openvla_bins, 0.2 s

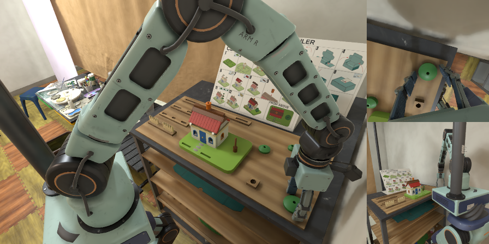R 318 226 580, 11 79 61, -20 62 -76, 72. Base. Camera 598, -11 -79 -61

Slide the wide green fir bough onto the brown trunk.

128 128 128 128 128 128 59 128 128 128
